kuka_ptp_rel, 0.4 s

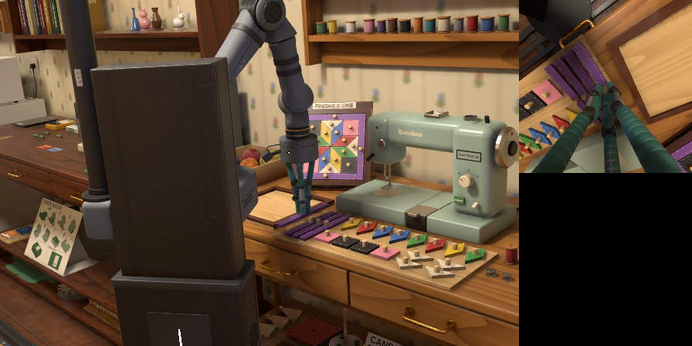R joints -18 60 36 133 -2 13 -26, 418 -136 809, 1 0 -100, 34 94 0, 11. Torso joints 736. Base. Camera -1140 -462 1376, 93 26 -28, 25 -97 -8

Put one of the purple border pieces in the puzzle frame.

PTP_REL {A1 -2.33, A2 -8.30, A3 0.77, A4 -9.92, A5 -3.12, A6 10.50, A7 9.72}
GRIP(7.4)
